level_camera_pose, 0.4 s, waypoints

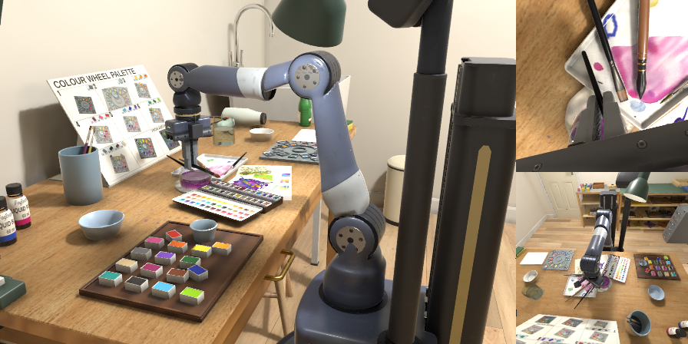R -180 358 1144, 1 100 -1, 77 0 63, 7. Base. Camera 402, 0 32 95, 100 1 0
R455590536501600499577500563007 B500500500

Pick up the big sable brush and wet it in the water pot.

R455580537492599511578499562000
